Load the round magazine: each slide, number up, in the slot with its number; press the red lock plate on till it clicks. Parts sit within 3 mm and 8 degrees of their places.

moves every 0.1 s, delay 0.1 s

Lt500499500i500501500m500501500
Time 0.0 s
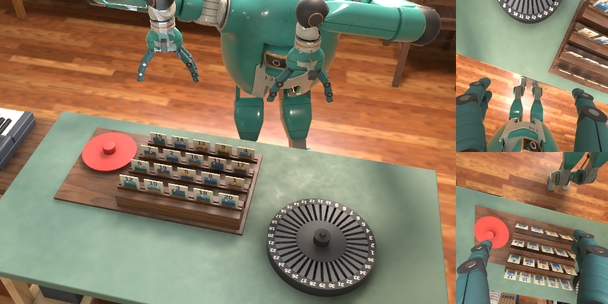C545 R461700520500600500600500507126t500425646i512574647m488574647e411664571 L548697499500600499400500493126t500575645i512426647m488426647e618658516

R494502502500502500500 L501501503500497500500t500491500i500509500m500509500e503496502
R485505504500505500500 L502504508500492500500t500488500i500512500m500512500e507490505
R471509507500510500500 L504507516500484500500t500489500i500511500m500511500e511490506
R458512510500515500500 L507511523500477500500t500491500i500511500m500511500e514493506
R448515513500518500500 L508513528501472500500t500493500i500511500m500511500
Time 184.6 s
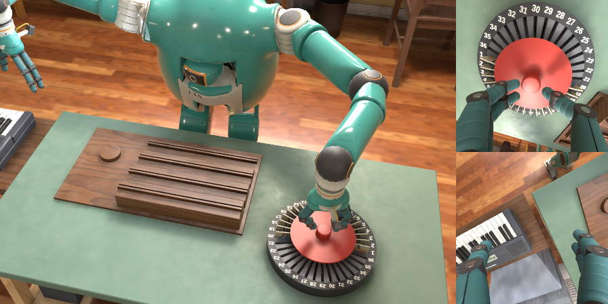C545 R353712535500600500580500440126t500425646i512574647m488574647e355674607 L558731425507599511400507494039t500527645i512471646m488471647e585683486

L498452528t500504501e517469515
Re500500500 L497460537e522471520
L498475533t500501501e518480517
L498485522t500501500
L499495511
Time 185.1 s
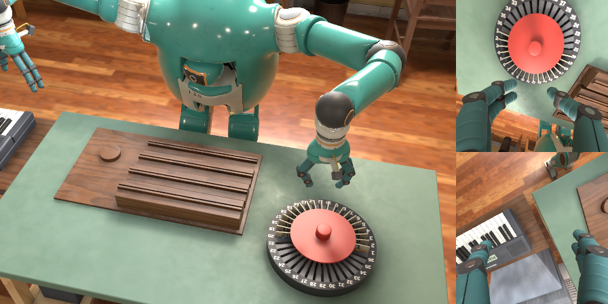C545 R353712536500600500580500441126t500425646i512574647m488574647e355674607 L557711441507599511400508494048t500533646i512468646m488468647e594669493

hold
hold
hold
hold
hold
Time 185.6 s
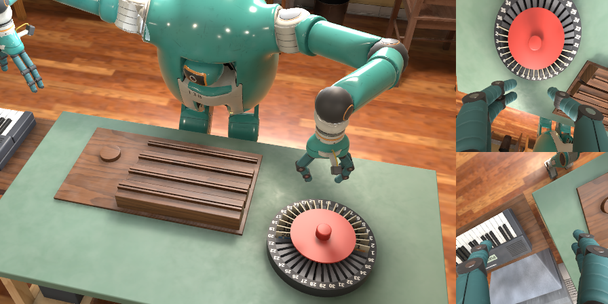C545 R353712536500600500580500441126t500425646i512574647m488574647e355675607 L557710442507599511400508494049t500534646i512468646m488468647e595668495

hold
hold
hold
hold
hold
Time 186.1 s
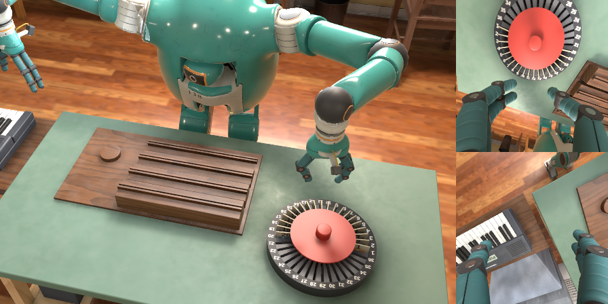C545 R353712536500600500580500441126t500425646i512574647m488574647e355675607 L557710442507599511400508494049t500534646i512468646m488468647e595668495

done
